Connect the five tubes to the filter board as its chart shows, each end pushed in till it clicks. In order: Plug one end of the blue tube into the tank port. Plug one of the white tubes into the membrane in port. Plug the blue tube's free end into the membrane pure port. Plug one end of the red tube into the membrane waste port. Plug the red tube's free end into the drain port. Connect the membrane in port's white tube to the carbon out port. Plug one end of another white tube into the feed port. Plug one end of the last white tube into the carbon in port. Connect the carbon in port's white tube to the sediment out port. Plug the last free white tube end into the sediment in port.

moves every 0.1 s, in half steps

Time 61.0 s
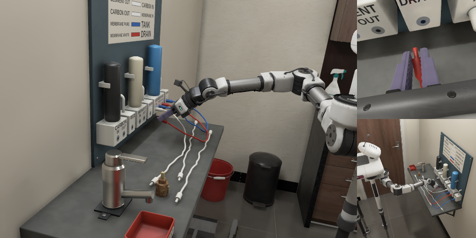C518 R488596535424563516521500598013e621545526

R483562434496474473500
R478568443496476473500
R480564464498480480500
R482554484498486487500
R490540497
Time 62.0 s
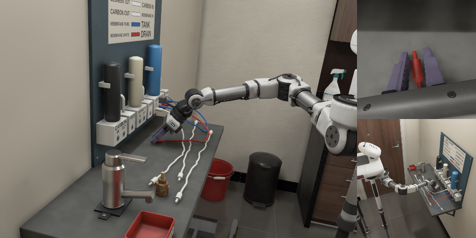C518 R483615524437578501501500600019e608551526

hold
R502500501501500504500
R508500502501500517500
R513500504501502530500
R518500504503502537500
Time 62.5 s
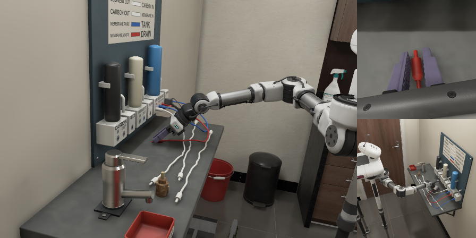C518 R485615524427568501502500600019e614553528

R517500499503500537500
R513500498500500525500
R504498499
hold
hold
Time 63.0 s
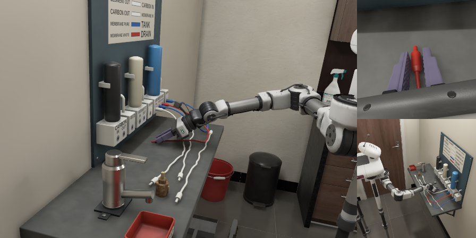C518 R487615523418557501502500600019e622561529

hold
R500500500500500500481
hold
hold
hold
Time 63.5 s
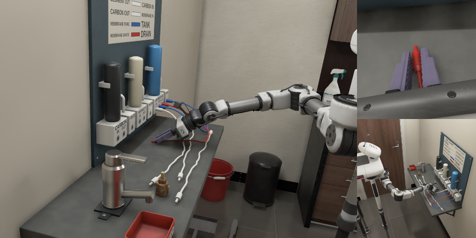C518 R487615523418557501502500600014e622561529

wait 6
R500502500
hold
hold
R504472508501506504500
R507442517501514511500
R510422528501520515500
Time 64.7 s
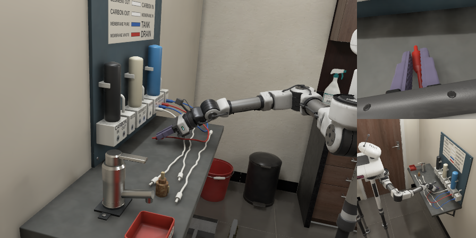C518 R487609525416554505506500600013e625562529

R509424537501520515500
R506434548501520515500
R504446554502520513500e513516500
R502458553503518511500
R501468544503514509500
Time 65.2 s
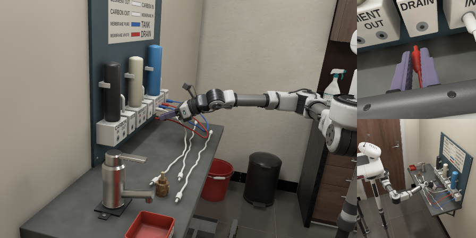C518 R488594536413544521523500597013e630566528

R500482525502508507500
hold
hold
hold
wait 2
R498502499
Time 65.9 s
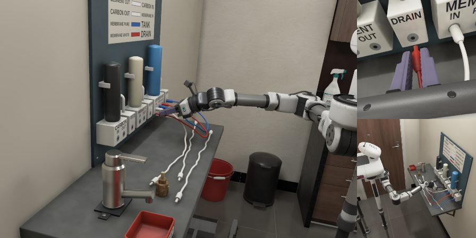C518 R488591539412541524526500596013e630568528

hold
hold
hold
R487496502
R474494502
R472496502
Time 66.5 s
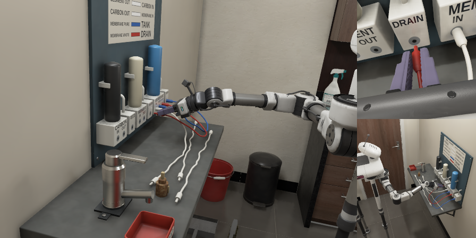C518 R485591540412541524526500597013e627568529

R482500503
R490502505
R492504504
R489504503e489494501
R487500502
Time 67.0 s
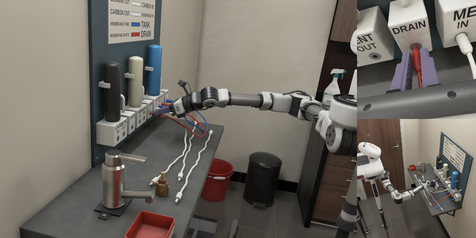C518 R482592540412541524526500596013e624568529

R487498502
R487498502
R487498502
hold
hold
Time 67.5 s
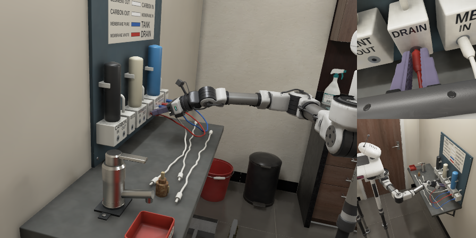C518 R480592541412542524527500596013e622567529

R494498500
hold
R491498501
R487498502
R482500503
R476500503
R471500505501498504500
